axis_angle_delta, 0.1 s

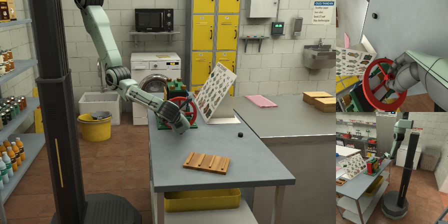R 491 -186 956, 4 100 0, 44 -2 -90, 19, tips 20 37 149, 30 76 150, 8 75 150, -13 51 67. Base. Camera 285 -1545 1460, 10 94 -33, 99 -11 0

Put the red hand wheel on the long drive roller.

position: 0.0 0.2 0.1; rotation: 0.99 -0.13 0.07 0.2; gripper: 0.4; thumb: 0.4 3.3 -1.2; index: -0.3 -1.9 -0.7; middle: -0.1 -1.7 -0.7; ring: 0.0 0.0 0.0
base: 0.0 0.0 0.0
